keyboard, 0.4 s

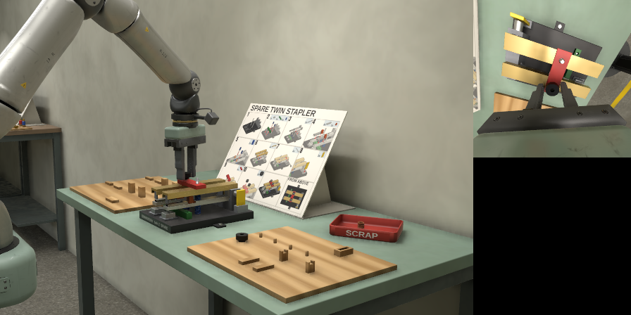R -128 261 1384, 0 100 0, -54 0 -84, 34. Base. Camera 373, 0 16 99, 100 0 0

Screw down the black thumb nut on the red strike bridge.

> q52
